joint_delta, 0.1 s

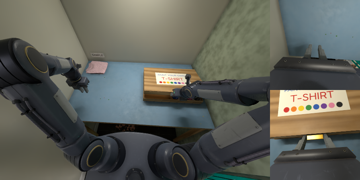R joints -15 16 -22 127 -43 13 29, 435 -247 122, 44 1 -90, 3 -100 0, 60. L joints -16 22 -47 104 -3 51 -24, 399 383 142, 0 0 -100, 3 -100 0, 22. Torso joints 466. Base. Head 5 55. Camera 43 7 709, 57 5 -82, 9 -100 0

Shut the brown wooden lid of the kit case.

R485536464509473450524494 L500500500500500500500501 B500500500 E499500
